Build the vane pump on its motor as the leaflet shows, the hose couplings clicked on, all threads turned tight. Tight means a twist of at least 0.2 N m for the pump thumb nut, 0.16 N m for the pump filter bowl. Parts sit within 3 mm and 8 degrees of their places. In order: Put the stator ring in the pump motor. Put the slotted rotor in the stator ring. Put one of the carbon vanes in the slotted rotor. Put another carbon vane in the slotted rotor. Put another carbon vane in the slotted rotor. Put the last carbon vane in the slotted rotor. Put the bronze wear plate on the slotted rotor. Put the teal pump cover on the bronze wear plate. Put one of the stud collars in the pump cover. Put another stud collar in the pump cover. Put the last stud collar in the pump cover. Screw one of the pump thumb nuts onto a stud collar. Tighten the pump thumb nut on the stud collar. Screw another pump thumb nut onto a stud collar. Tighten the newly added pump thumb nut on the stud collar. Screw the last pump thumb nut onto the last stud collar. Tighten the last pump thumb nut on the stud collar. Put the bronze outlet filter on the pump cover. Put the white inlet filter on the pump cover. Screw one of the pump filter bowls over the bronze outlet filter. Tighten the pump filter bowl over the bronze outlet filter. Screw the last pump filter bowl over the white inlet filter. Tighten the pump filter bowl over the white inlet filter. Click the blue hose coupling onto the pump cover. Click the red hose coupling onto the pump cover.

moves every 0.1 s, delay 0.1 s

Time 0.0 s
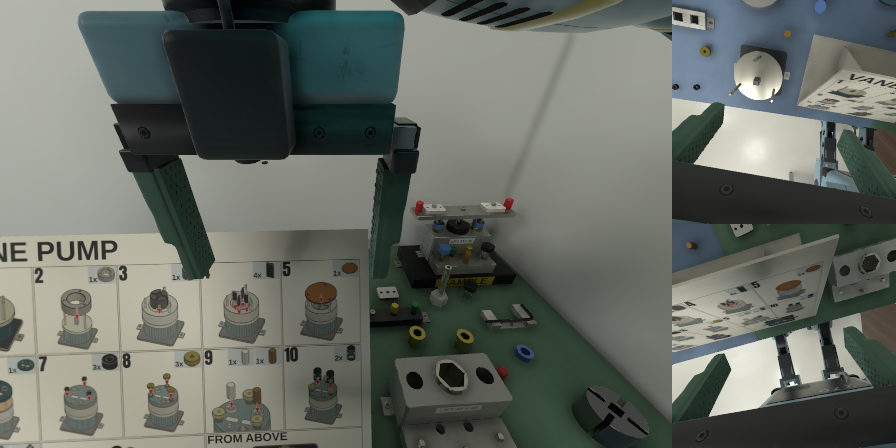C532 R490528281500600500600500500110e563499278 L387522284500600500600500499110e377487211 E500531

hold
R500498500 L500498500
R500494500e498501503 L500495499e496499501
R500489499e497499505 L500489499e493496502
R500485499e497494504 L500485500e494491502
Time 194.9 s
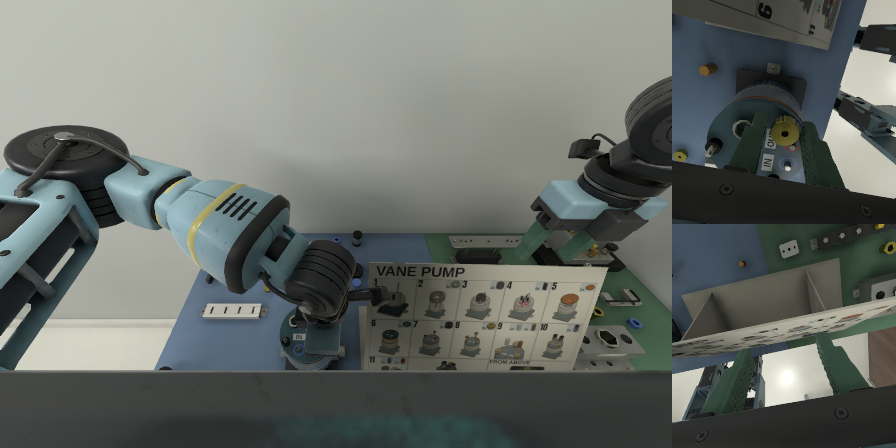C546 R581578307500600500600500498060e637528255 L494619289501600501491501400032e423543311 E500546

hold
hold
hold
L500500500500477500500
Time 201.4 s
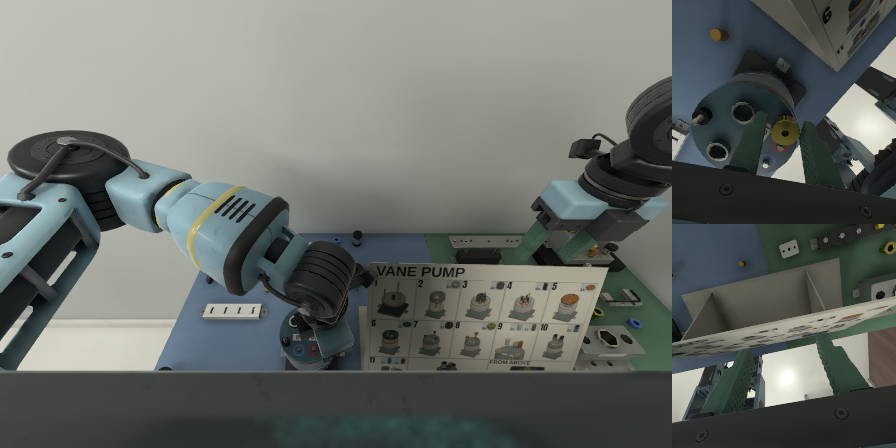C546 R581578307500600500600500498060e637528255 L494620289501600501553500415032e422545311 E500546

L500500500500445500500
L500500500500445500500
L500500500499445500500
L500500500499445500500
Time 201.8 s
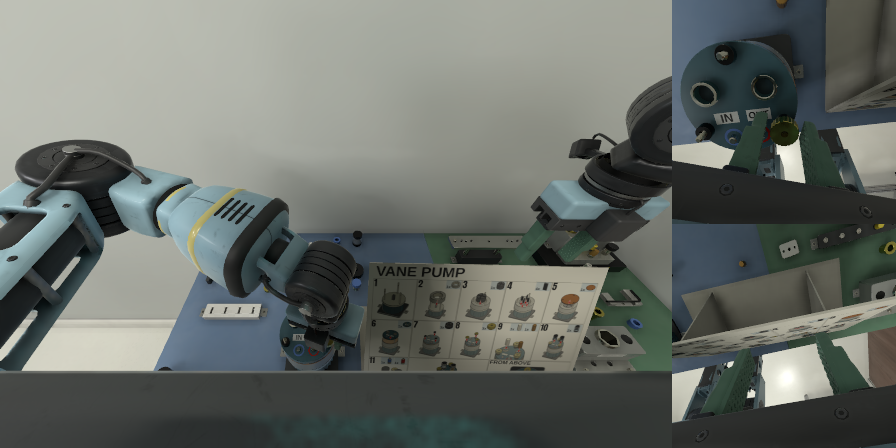C546 R581578307500600500600500498060e637528255 L494620289500600501599500483032e421548311 E500546

L500500499500445499500
L500500500500445500500
L500501500499445500500
L500501500500445500500
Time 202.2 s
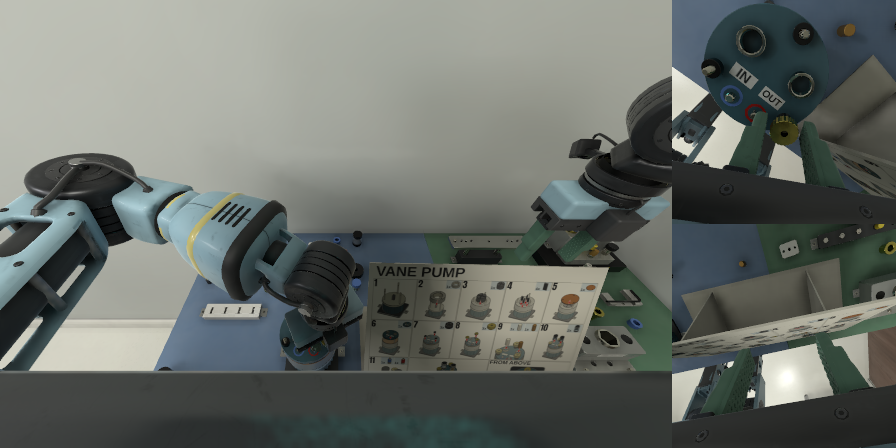C546 R581578307500600500600500498060e637528255 L494620289500600501579499562032e421553310 E500546

L500500500500445500500e498506499
L499500500500445500500
L499500500500444500500
L500501500499445499500
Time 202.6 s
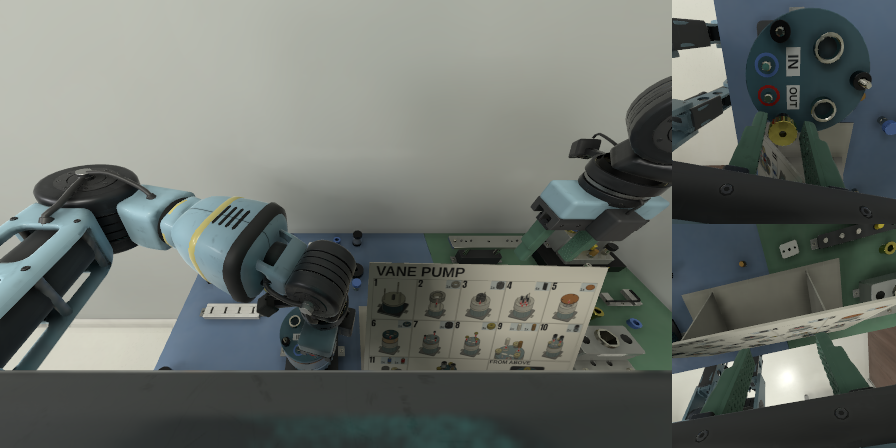C546 R581578307500600500600500498060e637528255 L494620289500600501507499600032e420556310 E500546

L500500500500445499500
L500500500500445500500
L500500500499445500500e500508499
L500500500499445500500
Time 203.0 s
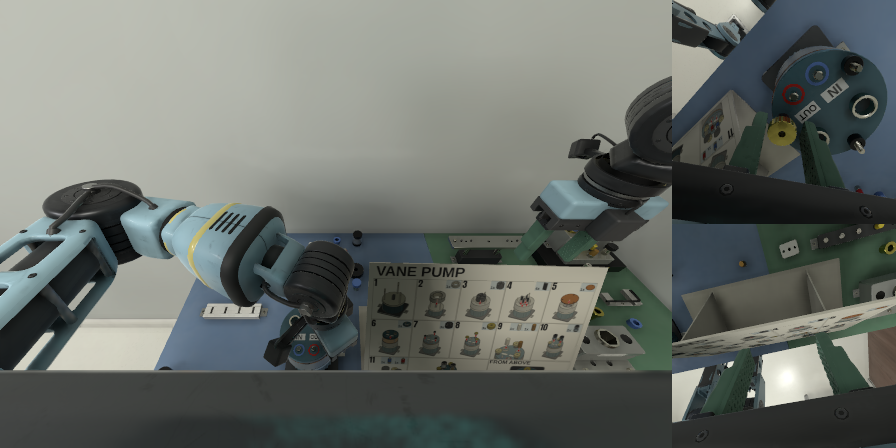C546 R581578307500600500600500498060e637528255 L494620289501600501438499579032e419560309 E500546

L500500500500448500500
L500500500500468500500
L500500500500489500500
hold
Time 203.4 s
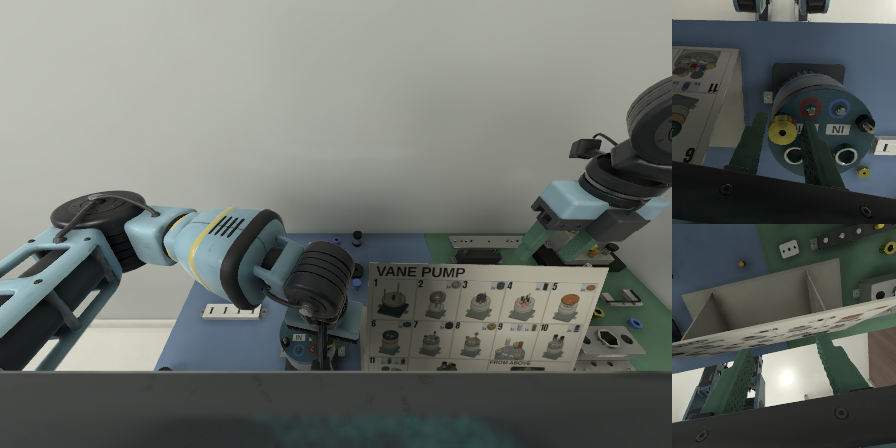C546 R581578307500600500600500498060e637528255 L494619289501600501402500520032e419564308 E500546

L500500500500500500486
hold
hold
hold
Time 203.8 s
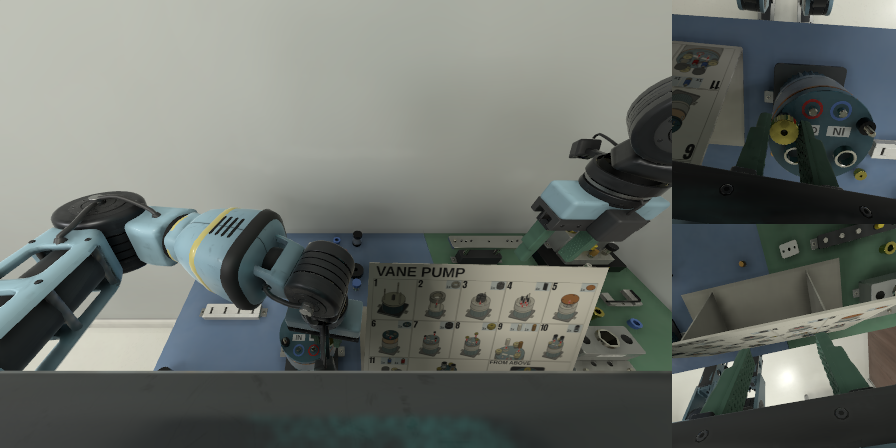C546 R581578307500600500600500498060e637528255 L495619289501600501402501520025e419564308 E500546

L498500500500504501500
L499500500500523501493
L499500500500544501504
L499500500501554501500
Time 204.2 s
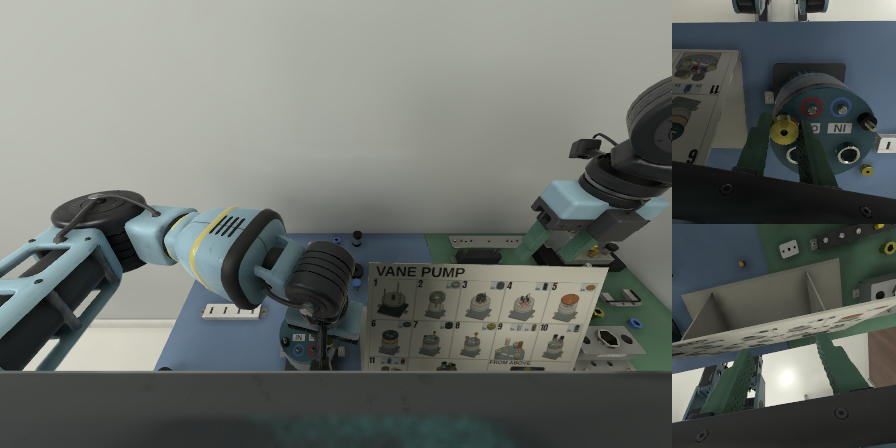C546 R581578307500600500600500498060e637528255 L495619289501600501409500542025e419562309 E500546

L498500500501555500500e501486502
L498500500501555500500
L498500500501556501500
L498500500501556501500
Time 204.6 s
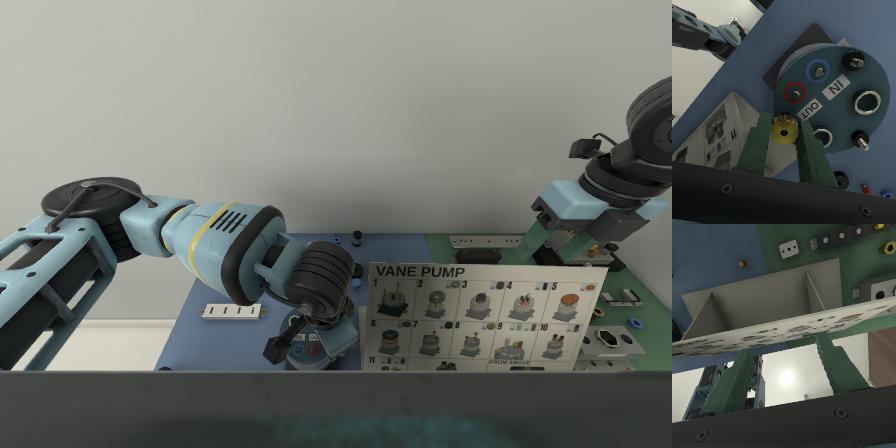C546 R581578307500600500600500498060e637528255 L495620289501600501469500595025e419557310 E500546

L498500501501555501500
L498500501501555501500e502487501
L498500501502556500500
L499500501502556500500
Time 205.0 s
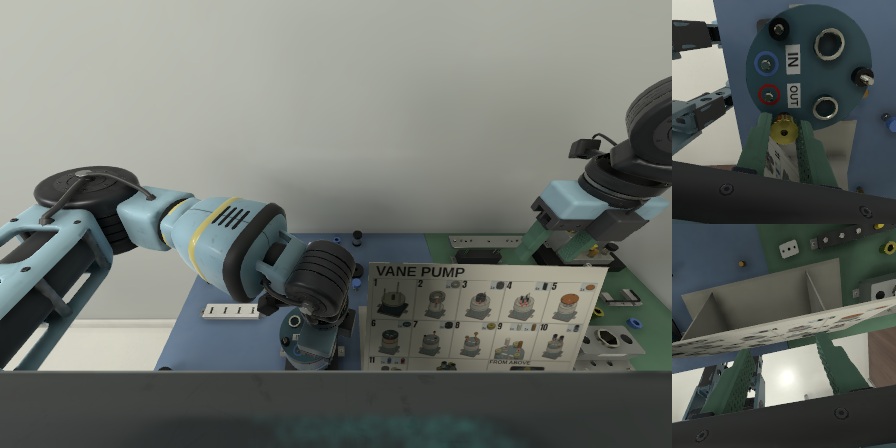C546 R581578307500600500600500498060e637528255 L495620289501600500549499587025e420553311 E500546

L499500501501555500500
L499500501501555500500
L499500502502555500500e503488502
L499500502502555500500
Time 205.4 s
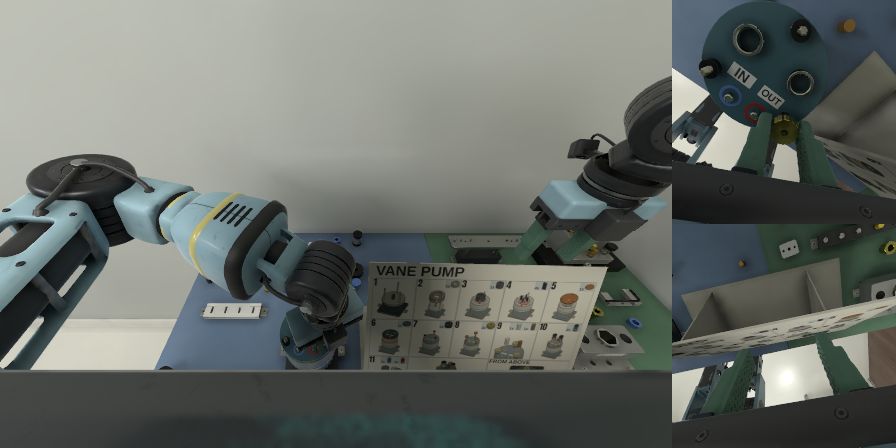C546 R581578307500600500600500498060e637528255 L494620289501600500598499522025e421549311 E500546

L500500502501555500500
L500500502501555500500
L500500502501555500500
L500500502501555500500e502490500
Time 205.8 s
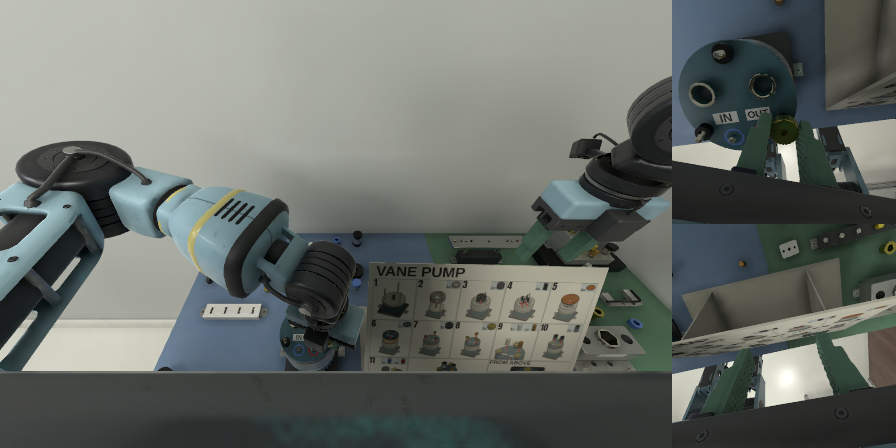C546 R581578307500600500600500498060e638528255 L494620288500600500582500443025e422546311 E500546

L500500502502553500500
L501500501502541500500
L501500501501528500500
L500500501500522500500
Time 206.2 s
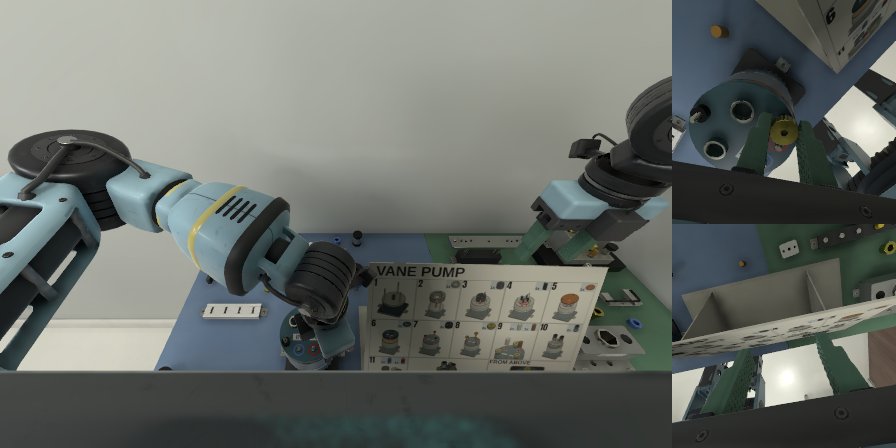C546 R581578307500600500600500498060e637528255 L494620289500600501528501404025e423543311 E500546

L499500501500519500500
L499500501500512500500
hold
hold
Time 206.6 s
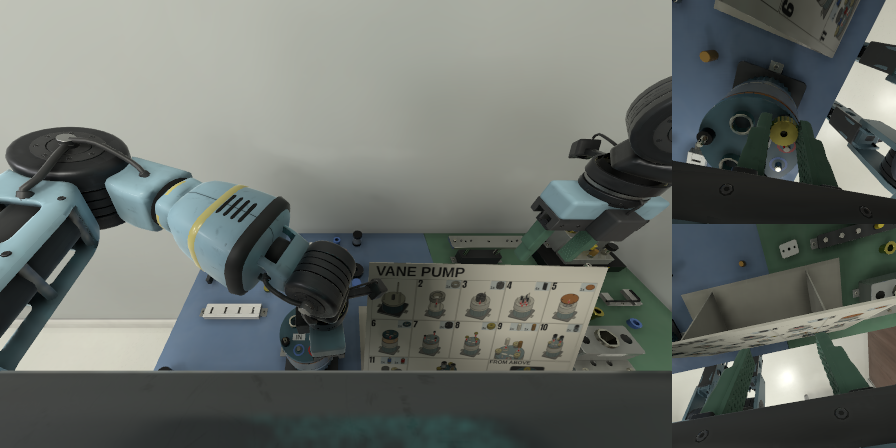C546 R581578307500600500600500498060e637528255 L494620289501600501507501400024e423543311 E500546

L500500501500500500510
L500500501500500500509
hold
hold
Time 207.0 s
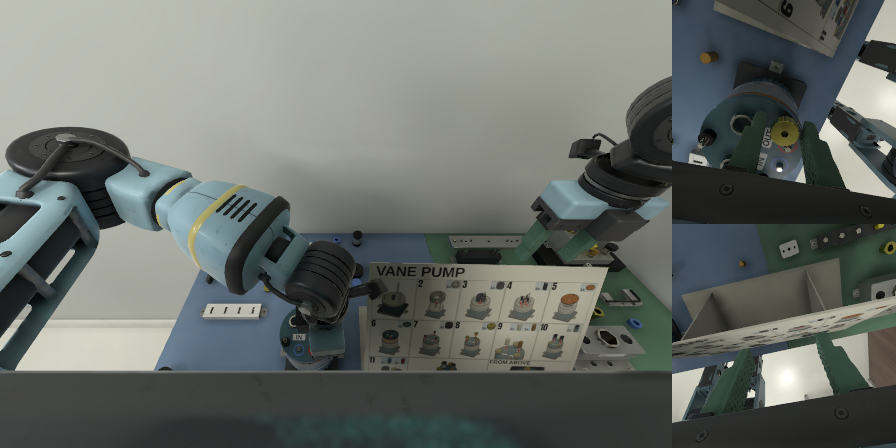C546 R581578307500600500600500498060e637528255 L494620289501600501507501400033e423543311 E500546

L500497499
L499485499500498500500
L498473501500496500500
L493471507500490500500
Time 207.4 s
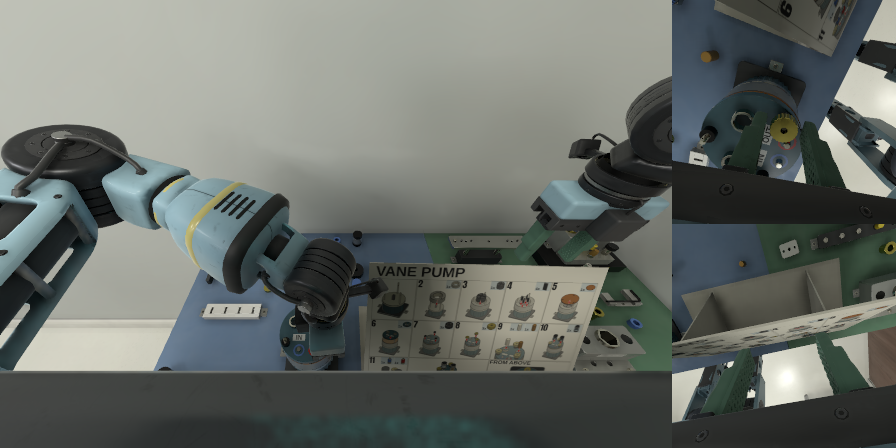C546 R581578307500600500600500498060e637528255 L494617289501600501508501400033e422541311 E500546

L486477513500484500507e480483494
L480487520500482500500e474489492
L477496524500482500500e471497492
L476504525500482500500e472503492
